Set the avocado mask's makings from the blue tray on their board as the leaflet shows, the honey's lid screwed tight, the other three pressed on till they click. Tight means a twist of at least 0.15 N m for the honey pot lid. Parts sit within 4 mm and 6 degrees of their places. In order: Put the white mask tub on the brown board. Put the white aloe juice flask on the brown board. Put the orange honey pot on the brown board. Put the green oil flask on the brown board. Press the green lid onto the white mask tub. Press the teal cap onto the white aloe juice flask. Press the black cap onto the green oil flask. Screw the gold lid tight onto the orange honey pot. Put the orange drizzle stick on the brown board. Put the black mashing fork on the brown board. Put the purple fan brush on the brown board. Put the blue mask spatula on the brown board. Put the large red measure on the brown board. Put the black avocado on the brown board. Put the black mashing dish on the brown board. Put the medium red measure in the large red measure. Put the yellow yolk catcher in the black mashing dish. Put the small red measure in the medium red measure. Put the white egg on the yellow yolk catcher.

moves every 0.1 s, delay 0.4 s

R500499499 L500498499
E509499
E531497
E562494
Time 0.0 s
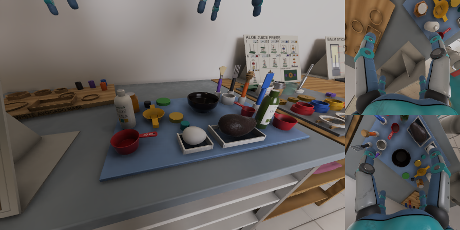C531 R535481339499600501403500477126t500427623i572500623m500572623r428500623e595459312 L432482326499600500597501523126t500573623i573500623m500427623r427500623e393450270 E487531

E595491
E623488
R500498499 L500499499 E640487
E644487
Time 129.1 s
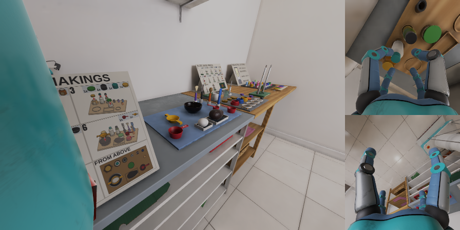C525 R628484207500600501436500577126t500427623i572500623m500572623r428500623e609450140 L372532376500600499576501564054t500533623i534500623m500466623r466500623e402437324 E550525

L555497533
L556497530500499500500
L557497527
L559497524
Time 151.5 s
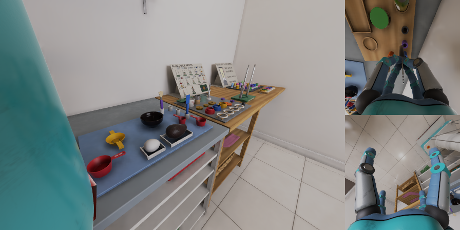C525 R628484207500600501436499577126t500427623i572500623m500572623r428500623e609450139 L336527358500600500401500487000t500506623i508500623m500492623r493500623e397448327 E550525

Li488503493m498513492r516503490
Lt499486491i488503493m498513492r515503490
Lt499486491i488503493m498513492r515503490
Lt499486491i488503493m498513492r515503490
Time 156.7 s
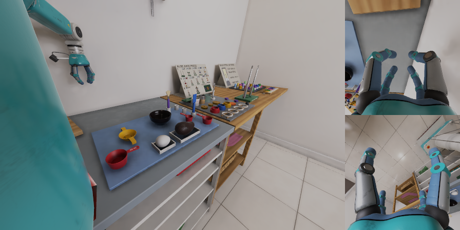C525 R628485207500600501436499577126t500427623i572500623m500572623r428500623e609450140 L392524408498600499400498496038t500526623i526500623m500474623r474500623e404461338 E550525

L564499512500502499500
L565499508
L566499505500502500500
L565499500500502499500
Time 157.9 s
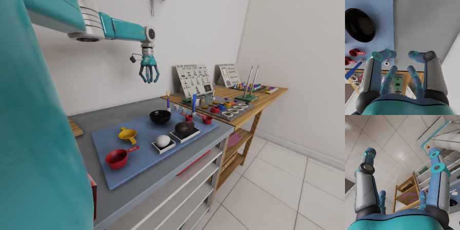C525 R628485207500600501436500577126t500427623i572500623m500572623r428500623e609450140 L476525416499600500400499504038t500526623i526500623m500474623r474500623e440474353 E550525

hold
hold
L498499499500501500500
hold
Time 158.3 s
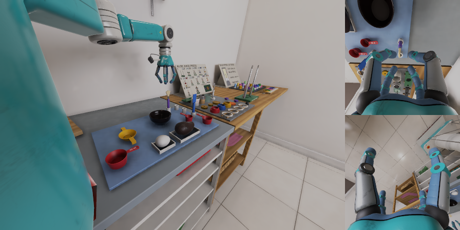C525 R628485207500600501436499577126t500427623i572500623m500572623r428500623e609450140 L494525413500600500400500505038t500526623i526500623m500474623r474500623e451475354 E550525

L499501500500499500500
L500510500500495500500
L500519499500493500500
L500525499500494501500
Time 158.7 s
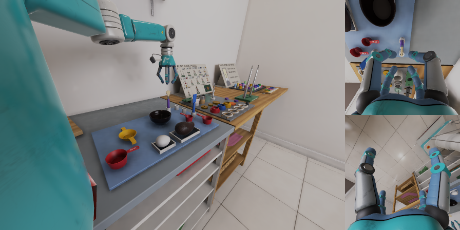C525 R628485207500600501436499577126t500427623i572500623m500572623r428500623e609450140 L494526412500600500400500506038t500526623i526500623m500474623r474500623e451476354 E550525

L500525499499496501500
L500519500500498500500
L500511500
L499504499
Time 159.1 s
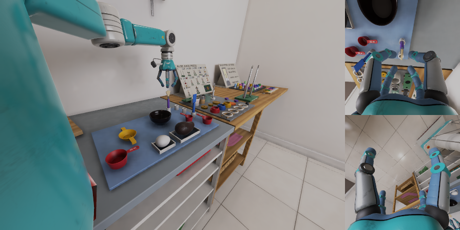C525 R628485207500600501436499577126t500427623i572500623m500572623r428500623e609450140 L494533412499600500400499498038t500526623i526500623m500474623r474500623e452479354 E550525

L499500499
hold
hold
hold
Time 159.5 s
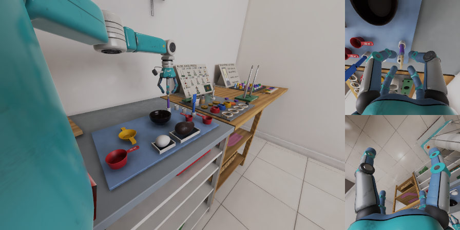C525 R628485207500600501436499577126t500427623i572500623m500572623r428500623e609450140 L494540412499600500400499497038t500526623i526500623m500474623r474500623e453482353 E550525

hold
L499497499
hold
hold
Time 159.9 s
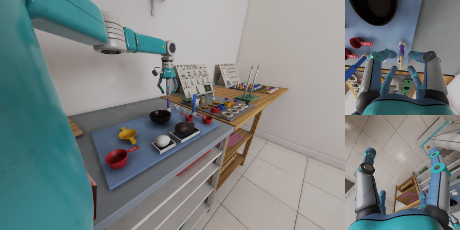C525 R628485207500600501436499577126t500427623i572500623m500572623r428500623e609450140 L494540412499600500400499497038t500526623i526500623m500474623r474500623e453482353 E550525

Lt500499500i499500500m500501500r502500499
Lt500496500i495500500m500505500r506500499
Lr505500500
Lt500496500i495500500m500505500r504500500
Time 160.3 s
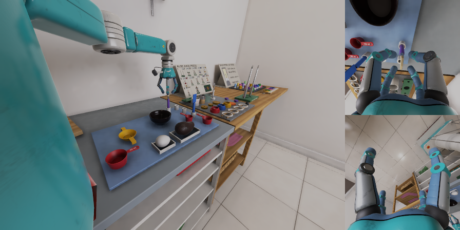C525 R628485207500600501436499577126t500427623i572500623m500572623r428500623e609450140 L494540412499600500400499497038t500526623i526500623m500474623r474500623e452482353 E550525

Lt500496500i495500500m500505500r504500500
Lt500496500i495500500m500505500r505500500
Lt500496500i495500500m500505500
Lt500496500i495500500m500505500r505500500
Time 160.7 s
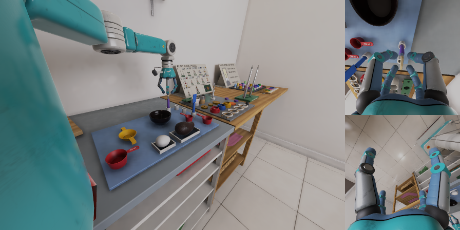C525 R628485207500600501436499577126t500427623i572500623m500572623r428500623e609450140 L494540412499600500400499497030t500522623i521500623m500479623r479500623e452482353 E550525

Lt500496500i495500500m500505500r505500500
Lt500496500i495500500m500505500r505500500
Lt500496500i495500500m500505500r505500500
Lt500496501i495500500m500506500r505500500
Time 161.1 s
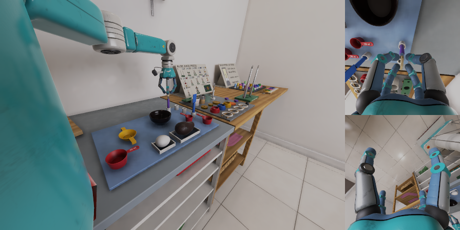C525 R628485207500600501436499577126t500427623i572500623m500572623r428500623e609450140 L494540412499600500400499497020t500517623i516500623m500484623r484500623e452482353 E550525

Lt500496501i494500500m500502500r501500500
Lt500499499i496500498m500504498r504500498
Lt500495496i491500494m500510494r510500494
L500490500t500491493i485500490m500516490r516500490
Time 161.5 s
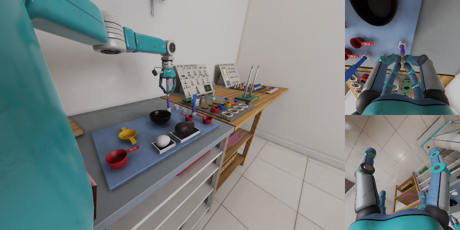C525 R628485207500600501436499577126t500427623i572500623m500572623r428500623e609450140 L494540412499600500400499497011t500512623i511500624m500489624r488500624e452482353 E550525

L499477499t500489494i484500490m500517490r517500490
L492464497t500491495i485500491m500516491
L480456494500499500500m500515491
L463462490
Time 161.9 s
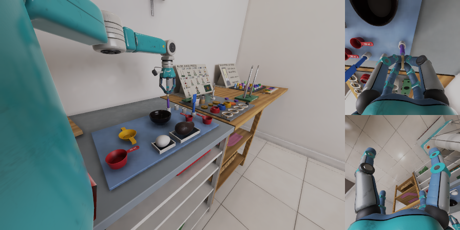C525 R628485207500600501436500577126t500427623i572500623m500572623r428500623e609450139 L494538412499600500400499497007t500511622i509500623m500491623r490500623e453481353 E550525

L448476485
L439485482500499499500e436477485
L438486481
L437486481499499500500
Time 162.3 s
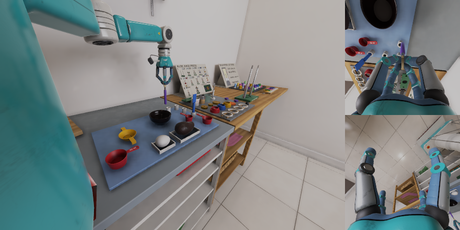C525 R628485207500600501436499577126t500427623i572500623m500572623r428500623e609450140 L486523410499600500400499496006t500510622i509500622m500491623r490500622e441474353 E550525

L439486482
L439486482500499500500
L439486482500499500500
L438486482
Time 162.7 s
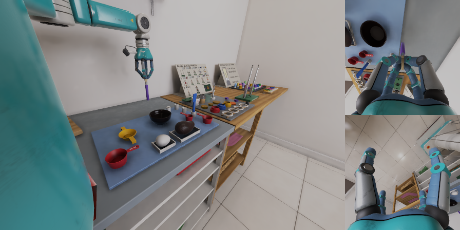C525 R628484207500600501436499577126t500427623i572500623m500572623r428500623e609450140 L460517402499600500400499494006t500510622i509500622m500491623r490500622e416462345 E550525

L438487482499499500500
L439487482
L438486482500499500500
L438486482
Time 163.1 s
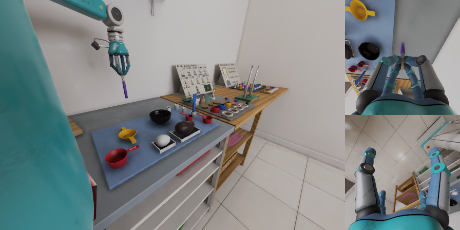C525 R628484207500600501436499577126t500427623i572500623m500572623r428500623e609450140 L433512395499600500400499493006t500510622i509500622m500491623r491500622e402446330 E550525

L437487483500499500500
L438487483
L438487482e490495484
L438487482500499501500e489500487
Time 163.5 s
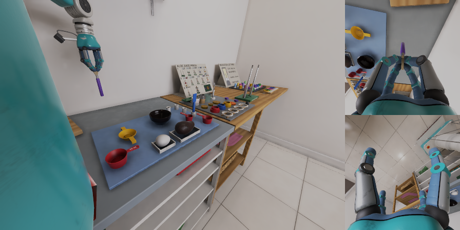C525 R628484207500600501436499577126t500427623i572500623m500572623r428500623e609450140 L407507387500600500400500492006t500510622i508500622m500491623r491500622e398433318 E550525

L438489482
L439498482500499500500
L442509484500499500500
L449525486
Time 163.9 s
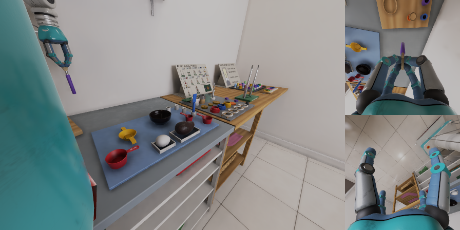C525 R628484207500600501436499577126t500427623i572500623m500572623r428500623e609450140 L380502379500600500400500490006t500510622i508500622m500491623r491500622e395432310 E550525

L457537488500499500500
L467537490
L476529493
L486517496
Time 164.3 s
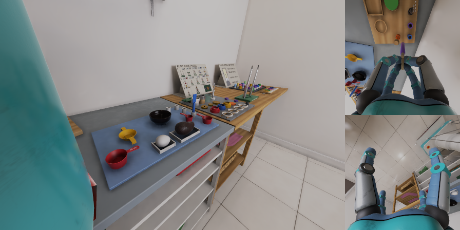C525 R628484207500600501436499577126t500427623i572500623m500572623r428500623e609450140 L356506372501600500401501489006t500510622i508500622m500491623r491500622e391437311 E550525

hold
hold
L500498499
L500499499500500501500
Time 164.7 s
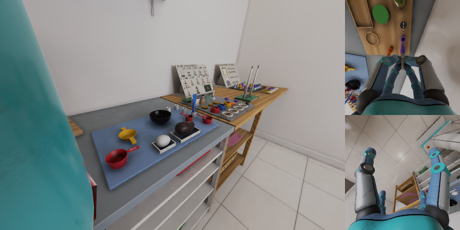C525 R628484207500600501436499577126t500427623i572500623m500572623r428500623e609450140 L345519369501600500401501488006t500510622i508500622m500491623r491500622e390445316 E550525

hold
L500501499500499500500t500491495m499515491r515500492
L499508499499498500500m499515491
L500516500499498500500m499515491
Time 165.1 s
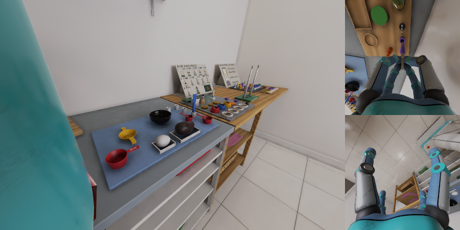C525 R628484207500600501436499577126t500427623i572500623m500572623r428500623e609450140 L345520369500600500401500488006t500510622i508500622m500491623r491500622e390445316 E550525

L500524501499498500500m499515491e501512508
L500526500m499515491e502513511
L501522501m499515491e509509517
L500517500m499515491e514506520
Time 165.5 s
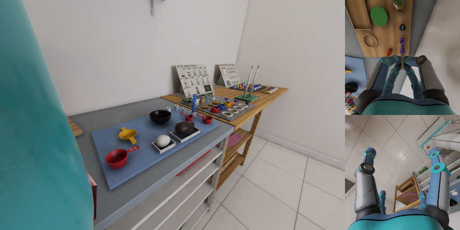C525 R628484207500600501436499577126t500427623i572500623m500572623r428500623e609450140 L345524369500600499401500486006t500510622i508500622m500491623r491500623e390447318 E550525

L499513499m498515491e511506516
L499508499m498515491e506505509
L499503499m498515491
L500500499m498515491
